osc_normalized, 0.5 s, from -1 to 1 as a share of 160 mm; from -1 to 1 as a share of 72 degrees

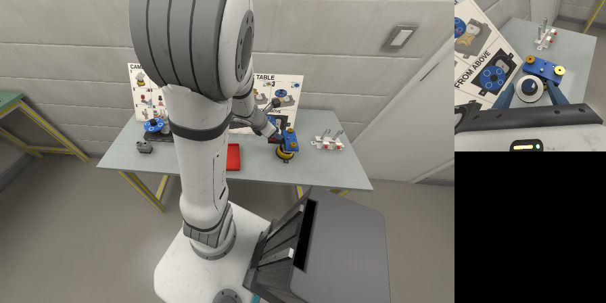R 8 -445 146, -43 -58 -69, -80 60 0, 68. Base. Head -62 52. Camera -41 84 632, 29 -55 -79, -88 -47 0

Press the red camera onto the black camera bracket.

[0.039, 0.041, 0.137, 0.000, 0.000, -0.003, -0.27, 0.000, 0.000, 0.000, 0.000, 0.000]
